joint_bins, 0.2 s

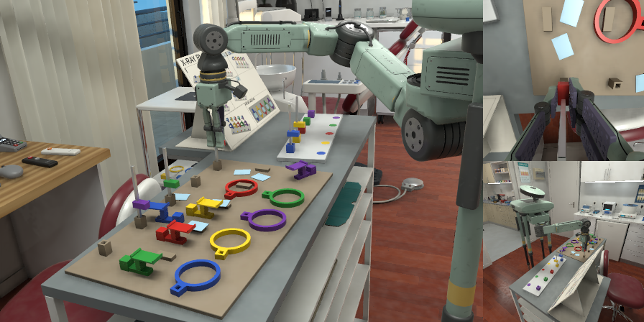R joints 33 111 -82 95 112 -95 47, 711 160 92, 1 1 -100, -31 95 0, 15. Torso joints 617. Base. Camera -137 894 468, 67 -64 -37, -71 -70 -7

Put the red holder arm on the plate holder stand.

135 133 133 123 133 122 118 19 128 128 128 128
